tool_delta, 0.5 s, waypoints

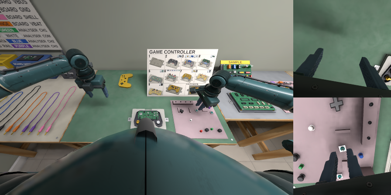R 309 481 315, 1 100 0, -15 0 99, 20. L -259 407 341, 0 100 0, 100 0 -1, 75. Base. Head 0 52. Camera 536, 0 78 62, 100 0 0

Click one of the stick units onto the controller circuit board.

R501501532500501498492 L500500500 B500500500
